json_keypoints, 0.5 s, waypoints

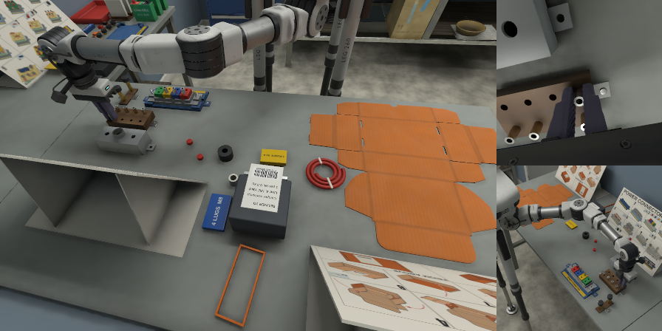R 517 -571 41, -1 1 -100, -3 -100 -1, 11. Base. Camera 996 -6 524, -57 -16 -81, -18 98 -7
{"arm": {"points": [517.2, -571.8, 160.9, 517.0, -555.8, 41.0, 516.1, -586.6, 40.8]}, "base": [0.0, 0.0, 0.000]}

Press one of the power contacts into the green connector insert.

{"arm": {"points": [512.5, -566.2, 217.5, 512.1, -555.5, 97.6, 511.5, -575.5, 97.5]}, "base": [-0.1, 0.0, 0.000]}
